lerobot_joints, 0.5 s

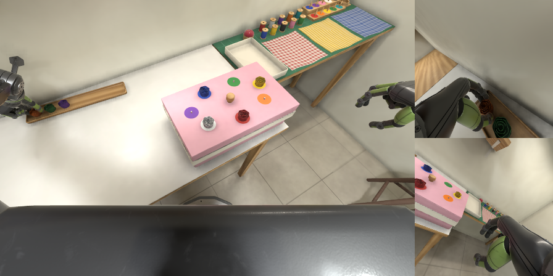R joints 119 120 -106 131 85 -54 -4, 342 -418 219, 26 1 -96, 93 25 26, 43, tips 15 18 124, 24 76 125, 6 76 125, -10 40 66, -21 39 59. L joints 67 60 -84 42 52 -59 97, 500 703 27, 17 2 -98, 7 -100 -1, 30, tips 15 -23 124, 24 -68 125, 6 -69 126, -10 -40 67, -21 -39 59. Torso joints 397. Base. Head 0 62. Camera 85 0 566, 47 0 -88, 0 -100 0
{"right_j1.pos": 119.3, "right_j2.pos": 120.3, "right_j3.pos": -106.3, "right_j4.pos": 131.3, "right_j5.pos": 84.7, "right_j6.pos": -54.4, "right_j7.pos": -3.5, "right_grip.pos": 45, "right_thumb_x.pos": 14.7, "right_thumb_y.pos": 18.0, "right_thumb_z.pos": 123.8, "right_index_x.pos": 24.0, "right_index_y.pos": 76.0, "right_index_z.pos": 125.0, "right_middle_x.pos": 6.1, "right_middle_y.pos": 76.0, "right_middle_z.pos": 125.0, "right_ring_x.pos": -10.0, "right_ring_y.pos": 40.4, "right_ring_z.pos": 66.1, "right_little_x.pos": -21.1, "right_little_y.pos": 39.5, "right_little_z.pos": 59.3, "left_j1.pos": 66.5, "left_j2.pos": 60.1, "left_j3.pos": -84.0, "left_j4.pos": 42.5, "left_j5.pos": 52.3, "left_j6.pos": -58.9, "left_j7.pos": 96.5, "left_grip.pos": 31, "left_thumb_x.pos": 15.0, "left_thumb_y.pos": -23.3, "left_thumb_z.pos": 124.3, "left_index_x.pos": 24.0, "left_index_y.pos": -67.7, "left_index_z.pos": 125.4, "left_middle_x.pos": 6.3, "left_middle_y.pos": -69.2, "left_middle_z.pos": 125.8, "left_ring_x.pos": -9.8, "left_ring_y.pos": -40.2, "left_ring_z.pos": 66.5, "left_little_x.pos": -20.8, "left_little_y.pos": -39.2, "left_little_z.pos": 59.5, "t1.pos": 396.6, "forward.pos": 0.0, "left.pos": 0.0, "turn_left.pos": 0.0, "pan.pos": -0.1, "tilt.pos": 61.9}

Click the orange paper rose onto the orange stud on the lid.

{"right_j1.pos": 119.3, "right_j2.pos": 120.3, "right_j3.pos": -106.3, "right_j4.pos": 131.3, "right_j5.pos": 84.7, "right_j6.pos": -54.4, "right_j7.pos": -3.5, "right_grip.pos": 45, "right_thumb_x.pos": 14.8, "right_thumb_y.pos": 17.7, "right_thumb_z.pos": 123.8, "right_index_x.pos": 24.0, "right_index_y.pos": 76.1, "right_index_z.pos": 125.0, "right_middle_x.pos": 6.0, "right_middle_y.pos": 76.0, "right_middle_z.pos": 125.0, "right_ring_x.pos": -10.1, "right_ring_y.pos": 40.4, "right_ring_z.pos": 66.2, "right_little_x.pos": -20.8, "right_little_y.pos": 39.5, "right_little_z.pos": 59.3, "left_j1.pos": 66.6, "left_j2.pos": 60.1, "left_j3.pos": -84.0, "left_j4.pos": 42.5, "left_j5.pos": 52.3, "left_j6.pos": -58.9, "left_j7.pos": 96.5, "left_grip.pos": 13, "left_thumb_x.pos": 16.8, "left_thumb_y.pos": -44.5, "left_thumb_z.pos": 118.3, "left_index_x.pos": 22.9, "left_index_y.pos": -59.2, "left_index_z.pos": 122.4, "left_middle_x.pos": 6.3, "left_middle_y.pos": -58.8, "left_middle_z.pos": 121.8, "left_ring_x.pos": -9.8, "left_ring_y.pos": -40.2, "left_ring_z.pos": 62.4, "left_little_x.pos": -20.9, "left_little_y.pos": -39.3, "left_little_z.pos": 56.0, "t1.pos": 396.6, "forward.pos": 0.1, "left.pos": -0.1, "turn_left.pos": 0.0, "pan.pos": -0.1, "tilt.pos": 61.9}
